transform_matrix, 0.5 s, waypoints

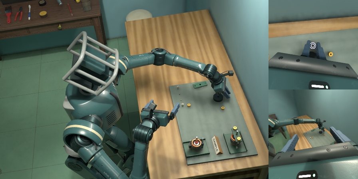R 385 -49 432, 22 94 -25, 96 -17 21, 110. L 659 374 52, 53 1 -85, 1 -100 -1, 20. Base. Camera 596 -992 1635, -22 63 -75, 97 23 -10
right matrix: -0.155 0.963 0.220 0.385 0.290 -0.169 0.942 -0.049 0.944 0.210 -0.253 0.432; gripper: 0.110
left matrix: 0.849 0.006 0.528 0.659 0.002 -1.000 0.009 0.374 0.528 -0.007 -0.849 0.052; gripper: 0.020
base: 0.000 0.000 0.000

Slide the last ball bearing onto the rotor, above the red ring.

right matrix: -0.155 0.963 0.220 0.385 0.289 -0.169 0.942 -0.050 0.945 0.210 -0.252 0.432
left matrix: 0.719 -0.529 0.452 0.598 -0.452 -0.849 -0.275 0.216 0.529 -0.007 -0.849 0.109; gripper: 0.010
